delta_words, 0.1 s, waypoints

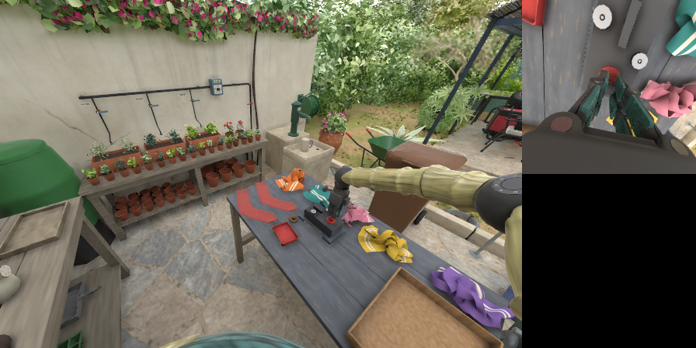R 375 672 634, 0 100 -1, 82 0 57, 14. Base. Camera 812, 0 56 83, 100 0 0

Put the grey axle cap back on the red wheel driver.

R down 1 away 1 tipaway 0 close 6 B500500500
